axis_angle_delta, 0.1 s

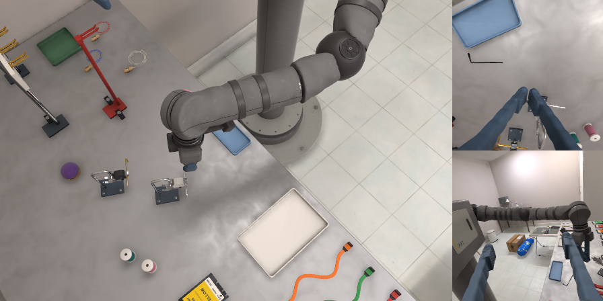R 388 -266 1173, 5 100 -7, 100 -5 -5, 124. L 645 -34 885, 7 -10 -99, 86 52 1, 2. Camera 919 222 1771, -35 -19 -92, -36 93 -5

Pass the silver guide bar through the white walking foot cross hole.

left position: 0.3 0.1 0.0; rotation: 0.40 -0.82 0.40 0.1; gripper: 0.0
